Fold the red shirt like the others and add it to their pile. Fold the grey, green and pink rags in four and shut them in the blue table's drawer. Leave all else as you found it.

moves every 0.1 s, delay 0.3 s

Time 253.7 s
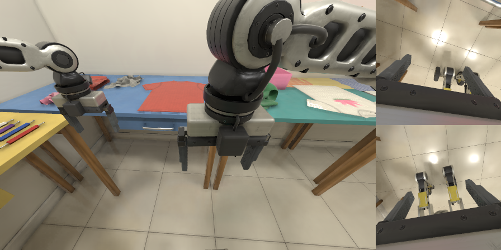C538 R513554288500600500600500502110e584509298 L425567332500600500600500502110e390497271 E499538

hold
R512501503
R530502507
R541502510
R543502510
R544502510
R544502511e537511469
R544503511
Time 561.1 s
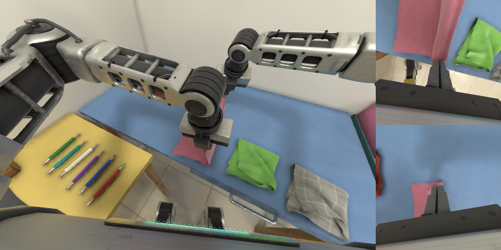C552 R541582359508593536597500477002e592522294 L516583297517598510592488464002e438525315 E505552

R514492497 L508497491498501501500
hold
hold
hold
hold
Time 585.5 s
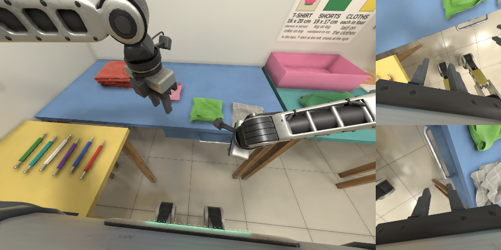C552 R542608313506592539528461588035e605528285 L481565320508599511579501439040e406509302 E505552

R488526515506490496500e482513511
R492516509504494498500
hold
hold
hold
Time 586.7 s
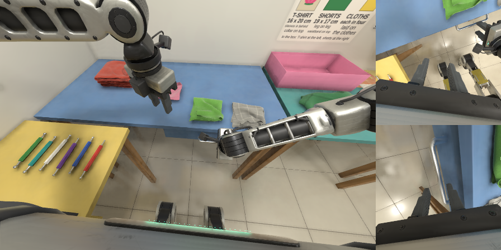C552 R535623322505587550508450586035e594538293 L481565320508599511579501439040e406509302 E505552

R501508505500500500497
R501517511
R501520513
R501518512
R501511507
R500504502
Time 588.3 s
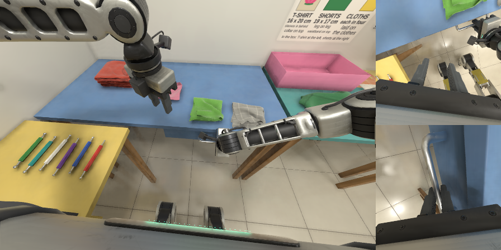C552 R536632328505587550508450586012e592543293 L481565320508599511579500439040e406509302 E505552

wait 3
R499501492
R498501485
R498501480497500501500
R498501479495500501500
R498501478494500501500e500498500
R498501477493501501500
R498502475490501501500
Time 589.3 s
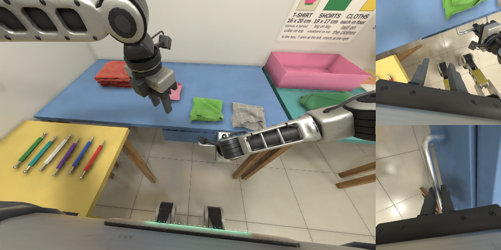C552 R535632322505588548508452587012e592544292 L481565320508599511579500439040e406509302 E505552

R497502472487500501500
R497502471486500502500
R497502470486501502500
R497501470486501502500
R497501470486500502500e501497500
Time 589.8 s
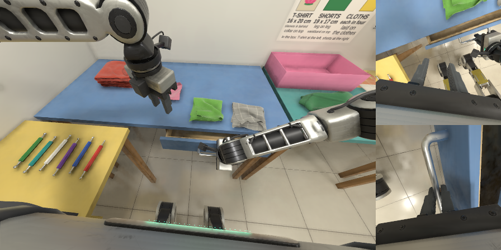C552 R534632309504594533509467594012e593543292 L481565320508599511579500439040e405509302 E505552

R497501471486501502500
R497501471486501502500
R497501471486501502500
R497501471486501502500
R497500471485501502500
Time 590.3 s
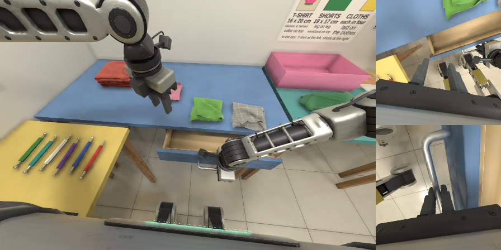C552 R532632293501600508509491599012e594541292 L481565320508599511579500439040e406509302 E505552

R498500473486501501500
R499500483492501501500
hold
hold
hold
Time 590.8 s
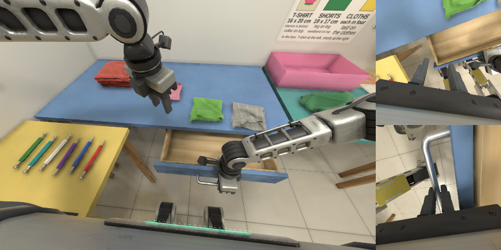C552 R531632280499599485509515598012e595543291 L481565320508599511579500439040e405509302 E505552

R499500493497500500506
R499500485494500500500e499501501
R498500481493501501500e499502500
R499500483493501501500
R499500489
R500501496
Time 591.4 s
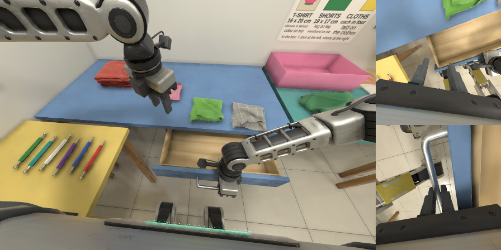C552 R530632275498598479509521597012e594544291 L481565320508599511579500439040e405509302 E505552

hold
hold
R500501492497500500500
R499500485494500500500
R499500481492500500500
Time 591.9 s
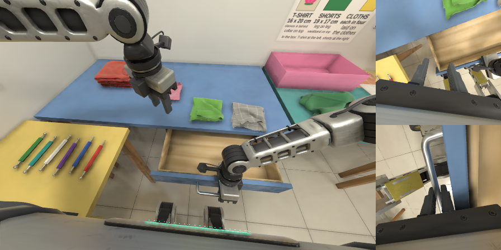C552 R530632270497596473509527596012e594544291 L481565320508599511579500439040e406509302 E505552

R499500482491500501500
R499500487491500501500
hold
hold
R500501496496500500490
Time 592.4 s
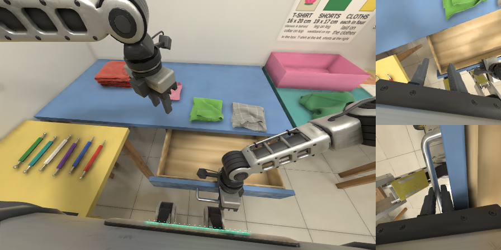C552 R529632265497596471509529595012e594546290 L481565320508599511579500439040e406509302 E505552

R500501498502500500500
R501501501507500499500
R501501505512500499500
R501501506514501498500
R501501506513501498509
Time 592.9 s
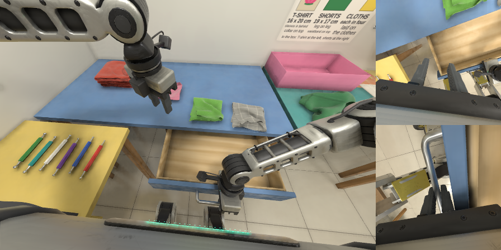C552 R529632263497596473509527596012e594547290 L481565320508599511579500439040e406509302 E505552

R501500504508500499500
R500500503503500500510
hold
R500497501
R500481501e501486504
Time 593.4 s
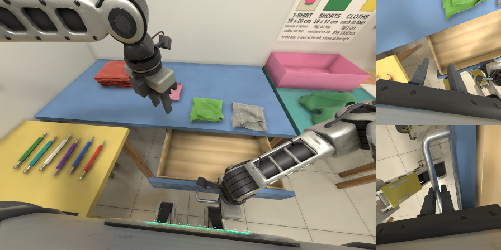C552 R529632265499600492509508599022e593549290 L481565320508599511579500439040e406509302 E505552

R500466502
R500474502
hold
hold
hold
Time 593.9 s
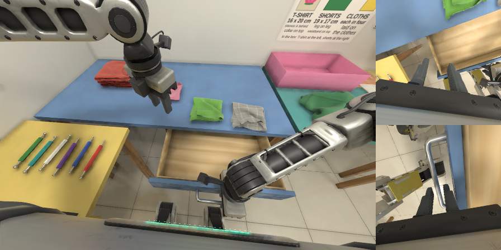C552 R529623266499600492509508599022e594543291 L481565320508599511579500439040e406509302 E505552

hold
R506488509501506500506
R512476519502513501512
R514471522502515501500
R515470524502515501519
R514471523501514502500
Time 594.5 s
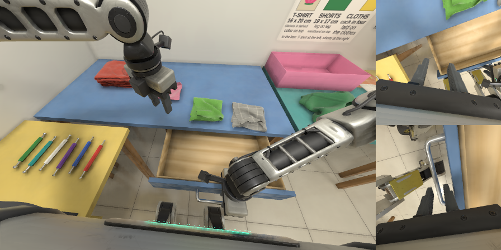C552 R530620268499600493513507599022e596540291 L481565320508599511579500439040e406509302 E505552

R514472522502514502524
R514472522502514501500
R514474522501515501500
R517484525501516500500e514488482
R519494527500516500500e511492485
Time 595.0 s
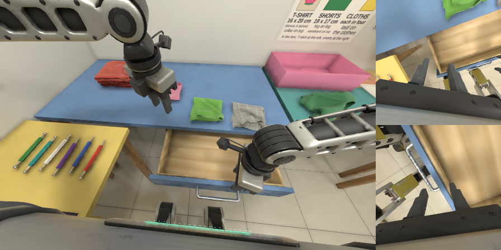C552 R538604280494600497539505592046e610527280 L481565320508599511579500439040e405509302 E505552

R520499528499516500500
R520500528500517500500
R520500528500517499500
R520499528500517499500
R520499529500516500500
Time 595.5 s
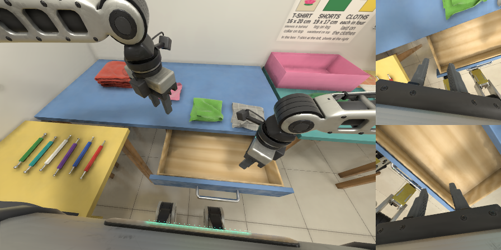C552 R548597293493600499564505576046e617523270 L481565320508599511579500439040e405509302 E505552

R520499528500516500500
R521499528500517500500
R521499528500517500500
R520499528500516500500
R520499528499516500500e496497506
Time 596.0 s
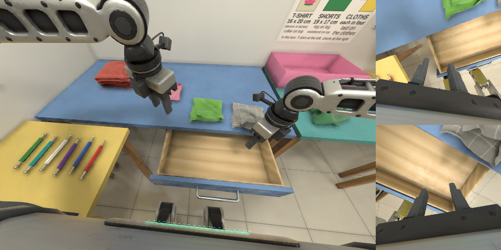C552 R559597309493600501585505552046e619523267 L481565320508599511579500439040e405509302 E505552

R520499528499517499500
R520499529500517499500
R520499528500516500500
R520499528500516500500
R520499528500517500500
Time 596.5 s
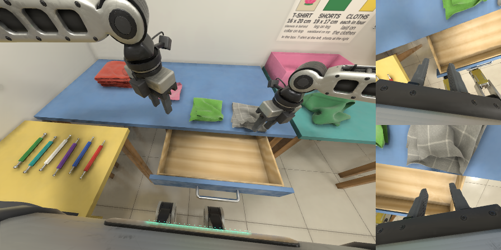C552 R570596324494600502597506523046e618522269 L481565320508599511579501439040e405509302 E505552

R520499528500517500500
R520499528500516499500
R519499526500515499500e489500514
R512500516500509500500e493498508
R504499506501503500500
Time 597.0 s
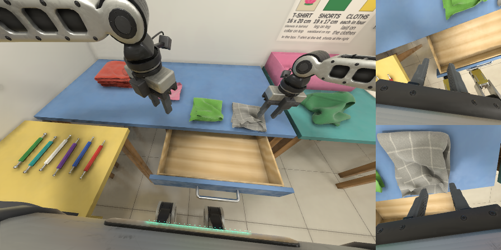C552 R582595340494600503599506491046e615523274 L481565320508599511579501439040e406509302 E505552

R500500500
hold
hold
R500500500
R500506500500500500503
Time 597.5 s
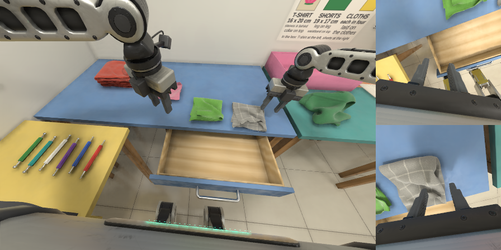C552 R587595347495600504597506477046e612523278 L481565320508599511579501439040e406509302 E505552

R499518501
R499528501500500500503
R499530501
R499523501
R499514500
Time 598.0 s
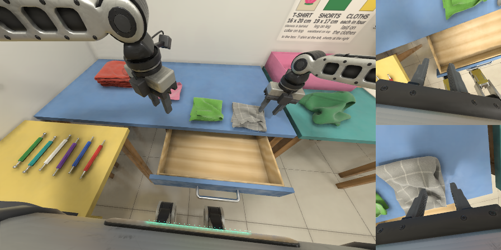C552 R587600347495600504597505477051e611524279 L481565320508599511579501439040e406509302 E505552

R499506500500500500491
R497502501
R496500501500500500490
R495500501
R495500501500500500491
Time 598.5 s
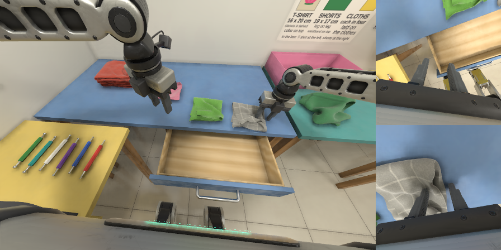C552 R586609347495600504597505477042e610529281 L481565320508599511579501439040e405509302 E505552

R495500501
R495500501500500500492
R495501501
R495501501500500500492
R494500501500500500492
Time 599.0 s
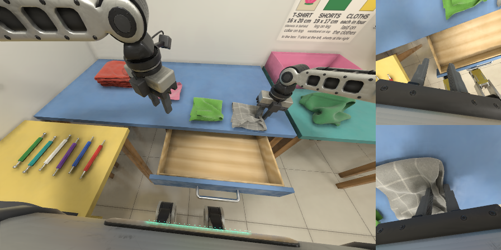C552 R584609348495600504597505477016e609530282 L481565320508599511579501439040e406509302 E505552

R495501501500500500495
R497501501500500500495
hold
hold
hold
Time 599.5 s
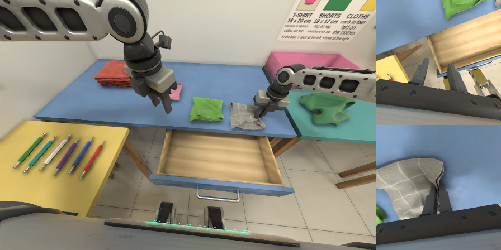C552 R581609348495600504597505477007e608530283 L481565320508599511579501439040e406509302 E505552

R498491500e501492499
R496482500e501488500
R495477501
R494477501
R492478501
R490478502
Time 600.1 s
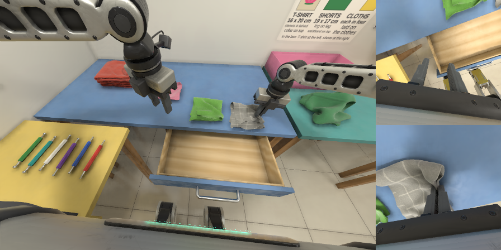C552 R580605348495600504597505477004e608527283 L481565320508599511579500439040e406509302 E505552

R487479502
R487479502
R488479501
R489480502
R492488501
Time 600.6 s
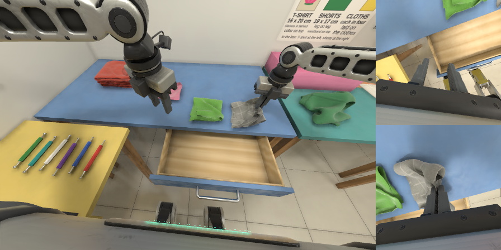C552 R575593349495600504597505477004e607522283 L481565320508599511579500439040e406509302 E505552

hold
hold
hold
hold
hold
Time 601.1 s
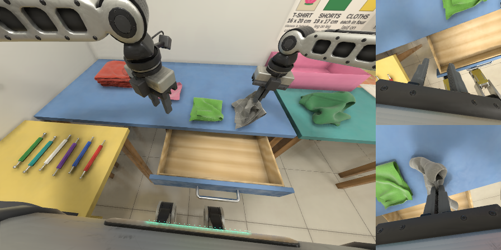C552 R570585350495600504597505477004e605519284 L481565320508599511579500439040e406509302 E505552

R498491499500494500500e499493500
R496482499500488499500
R494478499500486499500
R494480498500487499500
R495480498500487499500
R496480498500486499500
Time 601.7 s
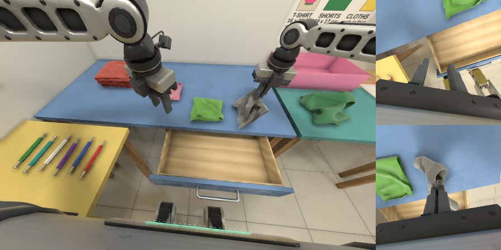C552 R569580350496600503599505488004e605517284 L481565320508599511579501439040e406509302 E505552

R497487495500485499500
R499495491500485499500
R501499489500485499500
R500499490500485499500
R499499490500485499500e505497494
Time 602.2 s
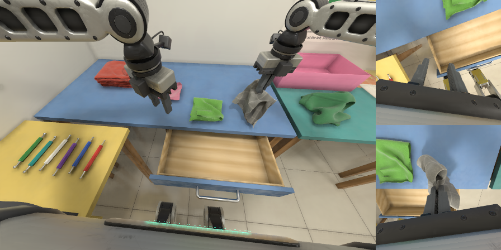C552 R567572348497600503599503515004e604513284 L481565320508599511579500439040e406509302 E505552

R500500490500485500500e505496494
R500500489500485500500
R500499489500485499500
R500499490500485499500
R500499490500485499500
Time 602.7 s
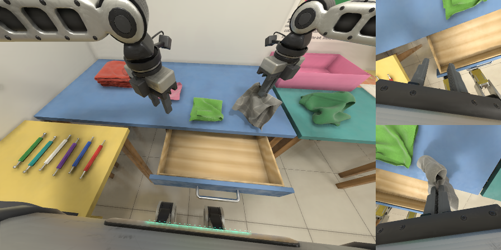C552 R567571342497600502591501542004e608513281 L481565320508599511579500439040e406509302 E505552

R500499489500485499500
R500499489500485499500
R499502489500484500500
R499504488500484500500
R500505488500484500500
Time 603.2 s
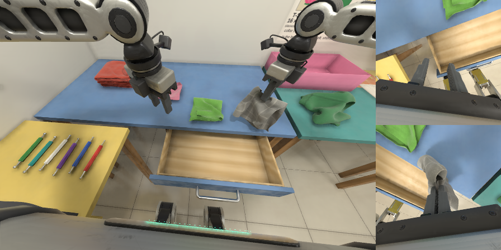C552 R567571336499600502575499566004e611513278 L481565320508599511579500439040e405509302 E505552

R500504488500484500500
R500504487500484500500
R500505487500484500500e505499493
R500505487499484500500
R499504488500484500500
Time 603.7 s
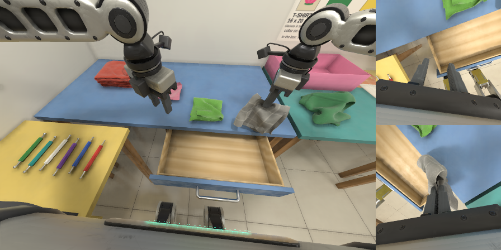C552 R566573329498600502551499586004e614515274 L481565320508599511579500439040e405509302 E505552

R500505488500485500500
R500507488500485499500
R500518492500488499500
R500531497500492500500
R500537499500494500500
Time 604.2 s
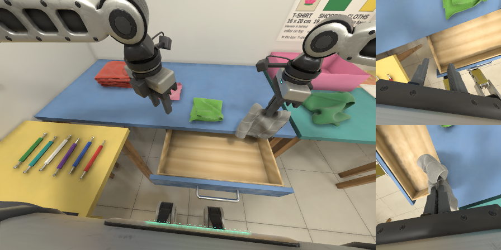C552 R566576323498600501524499597004e617516270 L481565320508599511579500439040e405509302 E505552

R500534498500495500500
R500521499
R500507500
hold
hold
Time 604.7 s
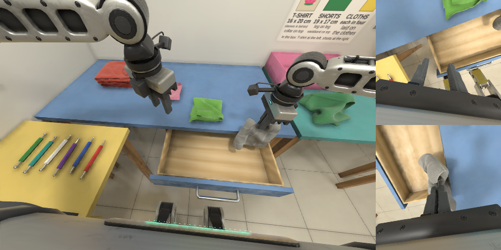C552 R566592321499600501510499600004e617522270 L481565320508599511579500439040e405509302 E505552

hold
hold
hold
hold
hold
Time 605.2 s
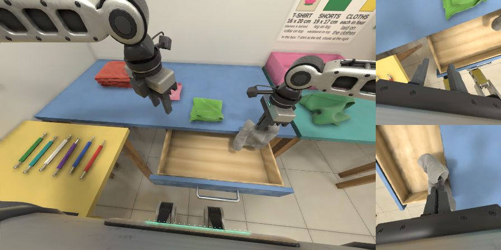C552 R566592321498600501510499599004e617523270 L481565320508599511579500439040e405509302 E505552

hold
hold
hold
hold
hold
